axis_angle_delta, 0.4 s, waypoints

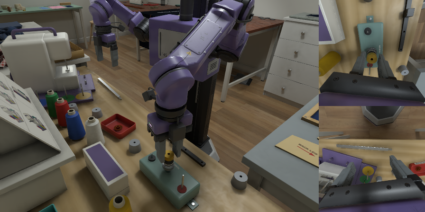R 379 -191 163, 0 0 -100, 0 100 0, 94. L 613 342 107, 0 0 -100, -91 42 1, 35. Base. Camera 932 574 498, -65 -54 -53, -64 77 1

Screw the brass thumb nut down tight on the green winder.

right position: 0.0 0.0 0.0
left position: 0.1 0.0 -0.1; rotation: 0.00 -0.01 1.00 57.7; gripper: 1.5
base: 0.0 0.0 0.0
